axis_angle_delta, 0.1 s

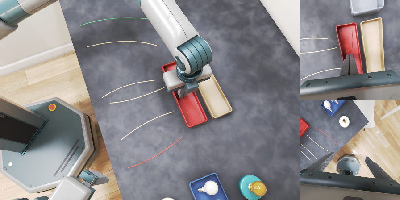R 600 50 223, 0 0 -100, 0 -100 0, 128. L 641 461 17, 0 0 -100, 66 76 0, 1. Camera 703 190 743, -19 26 -95, 86 50 -4

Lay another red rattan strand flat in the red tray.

right position: 0.0 0.0 0.0; rotation: 0.72 -0.68 -0.13 0.1
left position: -0.1 0.0 0.0; gripper: 1.1
